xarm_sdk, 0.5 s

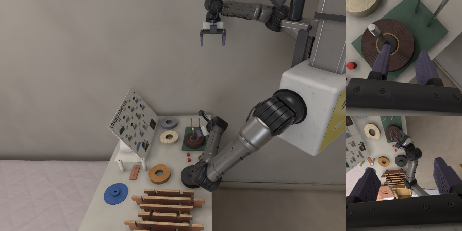R 546 29 574, -1 7 -100, -66 -75 -5, 94. L 506 157 89, 71 5 -70, -5 -99 -13, 45. Base. Camera -307 816 987, 70 -41 -59, -57 -81 -12
right.set_servo_cartesian([545.8, 29.0, 574.0, -177.3, 2.7, -41.0])
right.set_gripper_position(850)
left.set_servo_cartesian([506.5, 157.4, 88.8, -169.8, -44.9, -10.1])
left.set_gripper_position(406)
base.move(0.0, 0.0, 0.0)

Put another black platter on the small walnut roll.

right.set_servo_cartesian([545.8, 28.8, 574.0, -177.4, 2.7, -41.0])
left.set_servo_cartesian([499.1, 163.1, 90.4, -170.7, -44.7, -8.9])
left.set_gripper_position(614)
base.move(-0.2, 0.0, 0.0)
